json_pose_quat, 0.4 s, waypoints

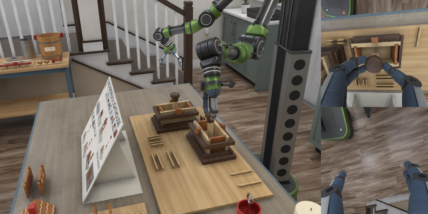R 569 -398 -15, 0 0 -100, 100 0 0, 126, tips 0 -75 146, 12 74 147, -12 74 147. L 482 722 163, 1 -6 -100, -5 100 -6, 33, tips 0 25 145, 12 -25 147, -12 -24 146. Base. Camera 680 1739 699, -1 -90 -44, -100 3 -4
{"right": {"position": [0.569, -0.398, -0.015], "rotation": [0.000, -0.707, -0.707, 0.002], "gripper": 0.126, "thumb": [0.000, -0.075, 0.146], "index": [0.012, 0.074, 0.147], "middle": [-0.012, 0.074, 0.147]}, "left": {"position": [0.482, 0.722, 0.163], "rotation": [0.002, -0.027, 0.999, -0.029], "gripper": 0.033, "thumb": [0.000, 0.025, 0.145], "index": [0.012, -0.025, 0.147], "middle": [-0.012, -0.024, 0.146]}, "base": [0.000, 0.000, 0.000]}

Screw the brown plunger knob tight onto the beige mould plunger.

{"right": {"position": [0.568, -0.398, -0.014], "rotation": [0.000, -0.707, -0.707, 0.001]}, "left": {"position": [0.482, 0.723, 0.164], "rotation": [-0.004, 0.259, 0.966, -0.018], "gripper": 0.018, "thumb": [0.000, 0.020, 0.144], "index": [0.012, -0.021, 0.146], "middle": [-0.012, -0.020, 0.145]}, "base": [0.001, 0.000, 0.000]}
